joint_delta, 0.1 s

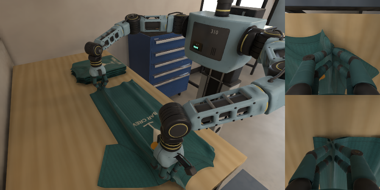R joints 91 42 -108 66 -82 75 23, 579 -314 55, 0 0 -100, -100 0 0, 1, tips 18 -6 132, 19 11 131, -19 9 132, -19 -7 132. L joints 90 40 -104 66 -85 76 26, 581 288 55, 0 0 -100, 100 0 0, 0, tips 19 7 132, 19 -9 131, -19 -7 132, -19 9 132. Torso joints 706. Base. Camera 795 478 546, -44 -69 -58, -84 54 0

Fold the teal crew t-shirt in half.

R532541502570495525528499t500527482i500462473m500462472r500539469 L530540503568499525526499t500473483i500538472m500537471r500462471 B500500500
